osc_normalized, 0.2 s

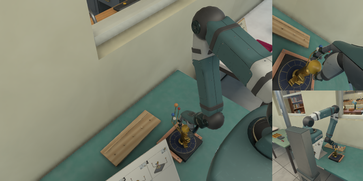R 358 -95 151, 0 0 -100, 94 -35 0, 12, tips 0 27 125, 31 63 126, 6 45 70. Base. Camera 94 458 1062, 49 -46 -74, -71 -71 -3

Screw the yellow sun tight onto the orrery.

[0.000, 0.000, 0.000, 0.000, 0.000, 0.000, 0.98, 0.027, -0.007, -0.005, -0.021, 0.012, -0.004, 0.000, 0.000, 0.000, 0.000, 0.000, 0.000]
